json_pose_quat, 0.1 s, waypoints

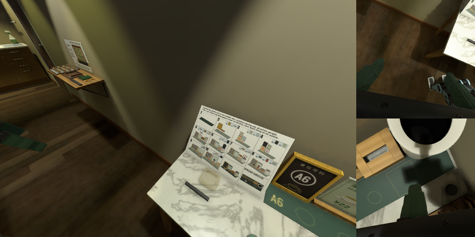R 244 -716 141, 6 -20 -98, -73 -68 10, 0. L 343 422 393, 39 -15 -91, -34 -94 1, 110. Base. Camera 165 11 632, 78 9 -62, 12 -99 0
{"right": {"position": [0.244, -0.716, 0.141], "rotation": [0.082, 0.914, -0.392, 0.067], "gripper": 0.000}, "left": {"position": [0.343, 0.422, 0.393], "rotation": [0.040, 0.962, -0.171, 0.211], "gripper": 0.110}, "base": [0.000, 0.000, 0.000]}

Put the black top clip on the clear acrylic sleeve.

{"right": {"position": [0.253, -0.738, 0.051], "rotation": [0.146, 0.808, -0.531, 0.207]}, "left": {"position": [0.344, 0.421, 0.393], "rotation": [0.042, 0.962, -0.165, 0.214]}}
